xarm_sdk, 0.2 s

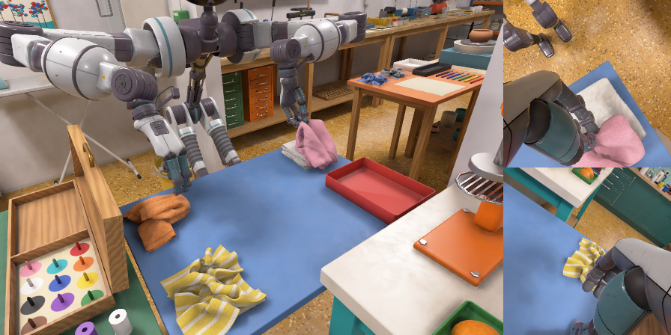R 740 -431 157, -1 0 -100, 100 0 -1, 50, tips 21 23 153, 29 93 155, 6 94 154. L 622 112 139, 74 0 -67, 67 0 74, 0, tips 23 -54 151, 33 -70 154, 6 -67 153. Base. Camera 1411 -623 585, -73 46 -51, 55 83 -5
right.set_servo_cartesian([740.0, -431.2, 157.0, -179.4, 0.1, 90.1])
right.set_gripper_position(359)
right.move_thumb(21.4, 22.9, 152.9)
right.move_index(29.5, 93.2, 154.6)
right.move_middle(5.8, 93.9, 154.4)
left.set_servo_cartesian([621.9, 111.7, 138.9, 132.2, 0.0, 90.1])
left.set_gripper_position(0)
left.move_thumb(23.0, -54.1, 150.6)
left.move_index(33.4, -70.5, 154.3)
left.move_middle(6.3, -66.7, 152.6)
base.move(0.0, 0.0, 0.0)

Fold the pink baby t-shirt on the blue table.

right.set_servo_cartesian([739.7, -431.2, 157.0, -179.4, 0.1, 90.1])
right.set_gripper_position(356)
right.move_thumb(21.3, 23.2, 153.0)
right.move_index(30.3, 93.6, 154.6)
right.move_middle(5.8, 93.8, 154.4)
left.set_servo_cartesian([613.2, 111.5, 130.2, 130.7, -0.1, 90.1])
left.move_thumb(25.6, -80.9, 137.5)
left.move_index(29.3, -48.5, 144.3)
left.move_middle(6.4, -58.9, 148.8)
base.move(0.1, 0.0, 0.0)
